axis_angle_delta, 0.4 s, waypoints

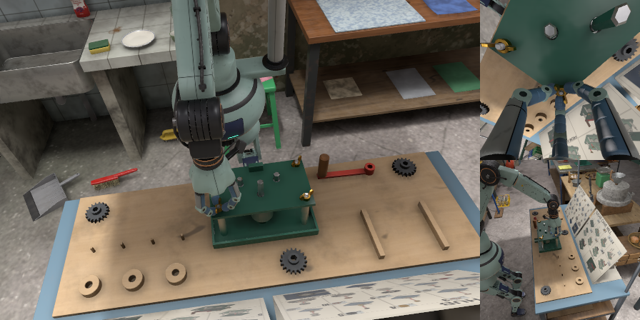R 485 -26 146, 1 -1 -100, 98 21 1, 13, tips 0 -13 146, 14 8 147, -12 7 147. Base. Camera 954 20 795, -68 2 -74, 11 99 -8

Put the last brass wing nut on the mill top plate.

position: 0.3 0.1 -0.1; gripper: 1.2; thumb: 0.0 -0.2 0.0; index: 0.0 0.1 0.0; middle: -0.1 0.0 0.0
base: 0.0 0.0 0.0
